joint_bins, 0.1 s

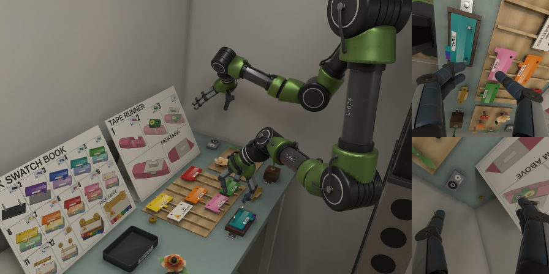R joints -2 15 88 -35 -103 -53, 617 -268 1032, 43 -4 -90, 53 82 22, 126, tips 0 -75 146, 12 74 147, -12 74 147. L joints -42 -19 104 -37 -56 -117, 352 55 902, 7 -4 -100, 99 12 7, 53, tips 0 35 145, 12 -34 146, -12 -35 146. Torso joints 816. Base. Camera -7 1119 1675, 37 -81 -46, -88 -46 9

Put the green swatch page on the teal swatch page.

128 128 128 128 128 128 255 128 128 128 128 128 128 128 128 128 125 141 117 129 121 128 108 128 128 128 128 128 128 128 128 128 128 128 128 128
